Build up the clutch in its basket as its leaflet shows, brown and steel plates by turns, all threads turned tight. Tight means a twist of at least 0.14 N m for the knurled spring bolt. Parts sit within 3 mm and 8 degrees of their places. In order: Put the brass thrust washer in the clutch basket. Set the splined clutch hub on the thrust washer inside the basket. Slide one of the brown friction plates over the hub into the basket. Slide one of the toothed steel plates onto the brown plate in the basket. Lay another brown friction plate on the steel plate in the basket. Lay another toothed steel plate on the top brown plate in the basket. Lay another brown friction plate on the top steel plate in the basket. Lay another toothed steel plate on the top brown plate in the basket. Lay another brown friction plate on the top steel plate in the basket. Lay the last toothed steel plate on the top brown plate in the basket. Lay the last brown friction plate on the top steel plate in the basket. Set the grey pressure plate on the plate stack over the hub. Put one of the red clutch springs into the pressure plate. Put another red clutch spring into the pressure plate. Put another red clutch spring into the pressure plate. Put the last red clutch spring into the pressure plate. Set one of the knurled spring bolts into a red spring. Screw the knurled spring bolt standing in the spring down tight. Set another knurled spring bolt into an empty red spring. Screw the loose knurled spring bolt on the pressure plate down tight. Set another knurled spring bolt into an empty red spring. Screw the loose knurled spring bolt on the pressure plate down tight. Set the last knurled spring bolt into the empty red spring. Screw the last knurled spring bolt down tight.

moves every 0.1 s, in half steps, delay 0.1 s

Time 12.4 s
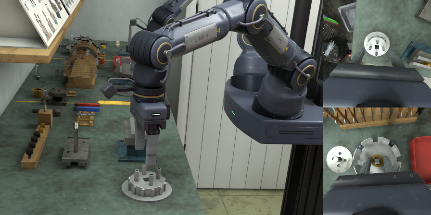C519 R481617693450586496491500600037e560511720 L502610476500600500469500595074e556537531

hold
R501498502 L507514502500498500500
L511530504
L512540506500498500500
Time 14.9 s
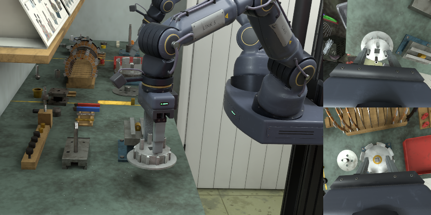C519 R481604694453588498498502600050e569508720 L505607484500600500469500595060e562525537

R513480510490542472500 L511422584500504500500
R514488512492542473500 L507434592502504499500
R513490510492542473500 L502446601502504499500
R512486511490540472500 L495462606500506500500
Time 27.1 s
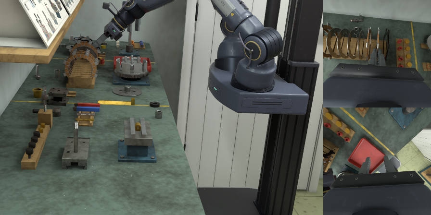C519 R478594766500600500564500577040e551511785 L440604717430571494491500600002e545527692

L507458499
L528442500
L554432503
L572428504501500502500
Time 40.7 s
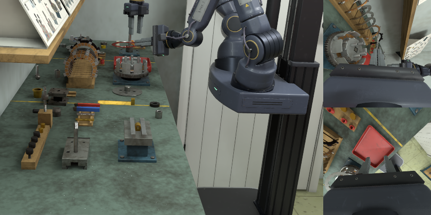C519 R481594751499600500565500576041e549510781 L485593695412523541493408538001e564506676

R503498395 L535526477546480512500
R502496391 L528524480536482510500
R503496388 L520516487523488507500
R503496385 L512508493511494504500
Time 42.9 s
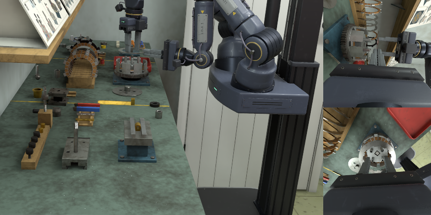C519 R482601693500600500564500577041e528520752 L493600689404501530499400500001e545522684

L501498502
hold
hold
hold
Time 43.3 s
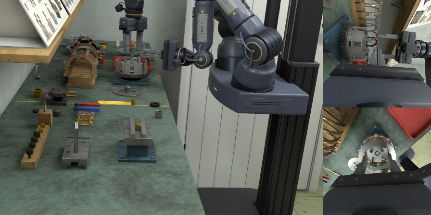C519 R482601693500600500564500577060e528520752 L493600689404501529499400500001e545522684

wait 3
L503500500501502502517
hold
hold
L502498499500500500500
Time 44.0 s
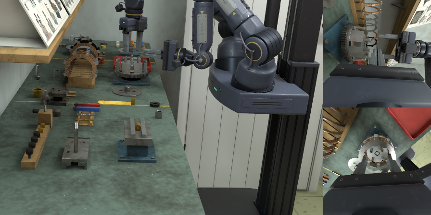C519 R482601693500600500564500577060e528520752 L493600689405500530500400500008e545523684

hold
hold
L509498498
L521498494
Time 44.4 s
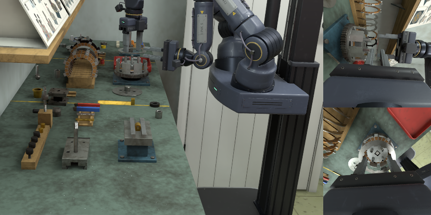C519 R482601693500600500564500577060e528520752 L493600689405500530500400500018e545522684

R503506500 L529498492
R501520502501502502500 L529498492
R501534502 L522498493e499506508
R503536500
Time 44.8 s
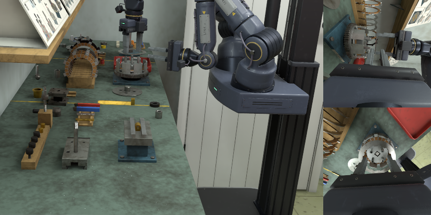C519 R482603693500600500564500576060e528520752 L498599688405500530500400500018e544523684

R503534500
R502526499
R503518500
hold
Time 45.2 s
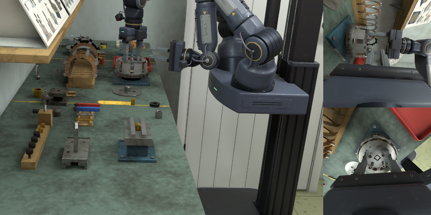C519 R482610693500600500565500576060e526522751 L499599687405500530500400500018e545523685

hold
hold
R502498499498500501490
hold
hold
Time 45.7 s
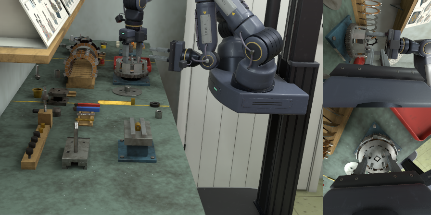C519 R482611693500600500565500576060e526522751 L499599688405500530500400500018e545523685

hold
hold
hold
hold
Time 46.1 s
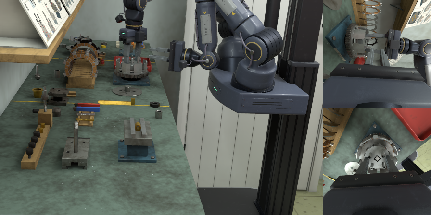C519 R482611693499600500565501576050e526522751 L499599688405500530500400500018e545523685

hold
R502478499500500500490
R501458504 L501498502497500500500
R501444527 L491496507488506497500
R501442553 L477490516475512494500
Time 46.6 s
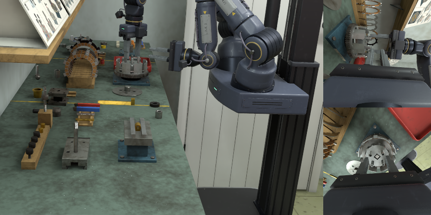C519 R482606694499600500565501576050e527521752 L498599688405502530499400502018e545523685

R501454578 L468486523465516492500
R501468594e530480563 L461486528456518489500e572438478
R502484601502500499500e530486563 L461488528453518489500e573448483
R500490602e532486556 L461490528453516489500e567458488
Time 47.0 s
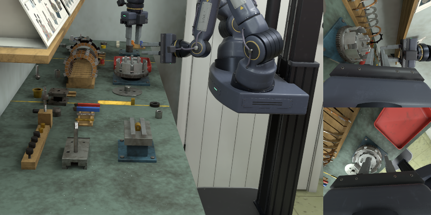C519 R481597709499600500565501576040e534515763 L492597692409515539495403526018e556512682

R501492607e535488554 L461492528450514489500e560468495
R501494607 L464494529448512490500e552478504
R501496604 L464496529448512490500e543488512
R501494604 L463496527447510488500e532494518
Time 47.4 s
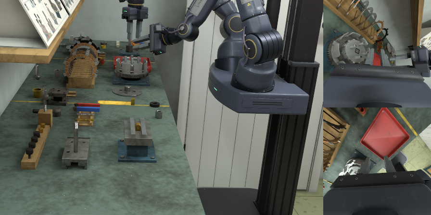C519 R481596735500600500565500576040e542512775 L482595700416538538493423563018e569505681

R500492602 L462496526448508490500e519500521
R499490595 L462498526448508490500e505506519
R500492574 L455500523448508490500e490512516
R502492550 L446500522450506489500
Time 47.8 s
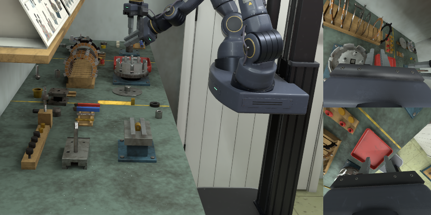C519 R480594756500600500565500576040e549511783 L472595706422557525494453588018e574505685

R502494524 L433502518452502487500
L422506514454498491500
L421512510461498493500
L427518507471496492500
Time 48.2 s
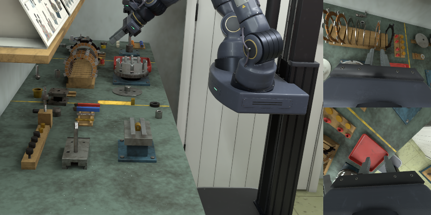C519 R480594761500600500565500576040e551510785 L457596710427569503493487599018e564511688

L438524503481496495500
L453528499
L463528496497500500500
L473524496
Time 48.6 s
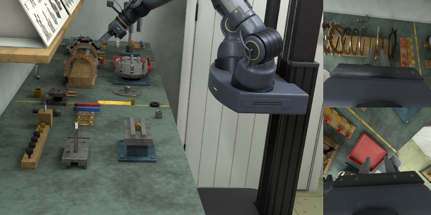C519 R480594761500600500565500576040e551510785 L444602711430571493491500600018e551521691

L486512498
hold
hold
L503498498
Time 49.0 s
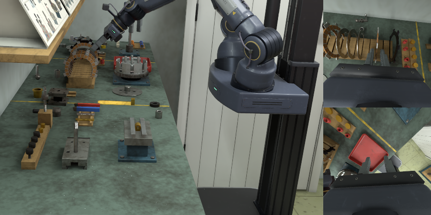C519 R480594761500600500565500576040e551510785 L441605711430571493491500600018e547525691

hold
hold
L503498498
hold
hold
L503498498501500502482
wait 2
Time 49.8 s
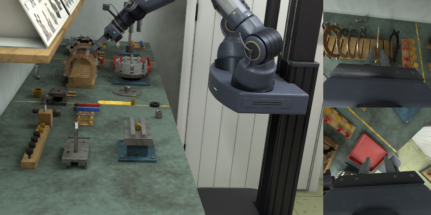C519 R480594761500600500565500576040e551510785 L441605710430571494491500600018e547525692

hold
hold
hold
L502494499
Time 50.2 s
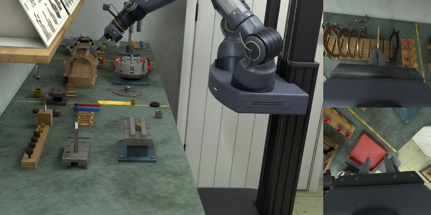C519 R480594761500600500565500576040e551510785 L441605710430571494491500600002e547525692

L503476498
L510454497
L536436500e530458476
L561428503
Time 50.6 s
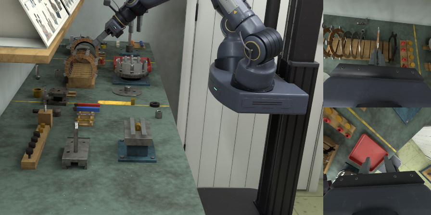C519 R480594761500600500565500576040e551510785 L442598710429571494491500600002e549522690

L579426503503500500500
L585438501510500503500
L576462493526498507500
L564488487542496510500
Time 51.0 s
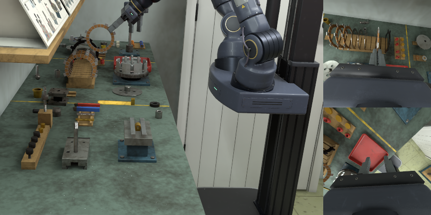C519 R481594761500600500565500576040e551510785 L459584711428569498491494599002e563509685

L552506482551494513500
L542514479554494513500
L540516476553492512500
L540514473554490513500
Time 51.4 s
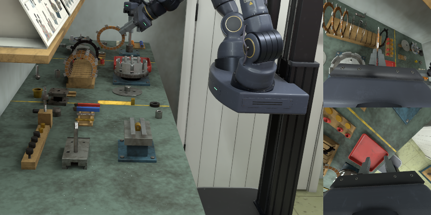C519 R480594761500600500565500576040e551510785 L469586707422559520489456589002e575504682

L538512474552490514500
R502498496 L540512473552490514500
R503498478 L539512472551490513500
R502498455 L539514472551490513500e462516507
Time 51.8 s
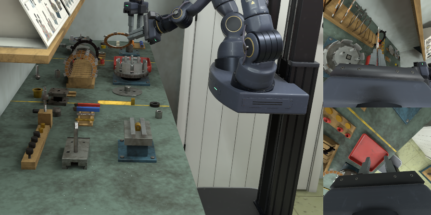C519 R480594760500600500565500576040e551510785 L478589702415541533489425565002e578504686

R503498426 L540516470552490514500e449526513
R503496408 L542518469552488514500e434536517
R503496395 L541522468552486514500e419550524
R505496394 L539526469551486516500e411566530
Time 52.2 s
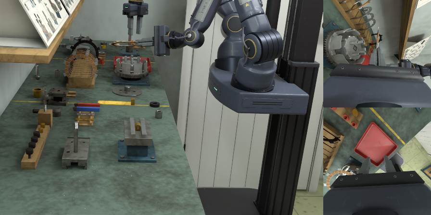C519 R481594744500600500565500576040e547511780 L486593695408518536493405530002e568509688

R503498392 L536528471544486513500e416572526
R503498395 L528524478533490509500e433562518
R505496394 L517512486518494506500
R505496394
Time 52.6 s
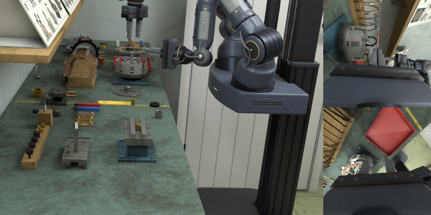C519 R481593721500600500565500576040e539513771 L493599690405501530499400501002e551522693

R504498397 L502498499
R503500398
R503512418500498500500
R503524439
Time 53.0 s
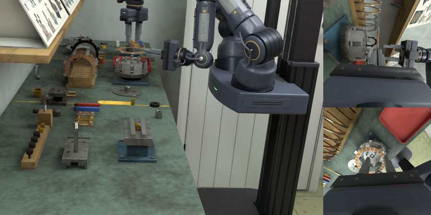C519 R482594699500600501565500576040e532516758 L493599689404500530500400500002e549524693

R502532468
R501532489e485516497
R503520500
hold
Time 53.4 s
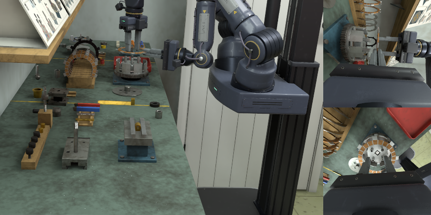C519 R482600693500600501564499577040e528519752 L493599689405500530500400500002e549524693

hold
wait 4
L501498502
hold
hold
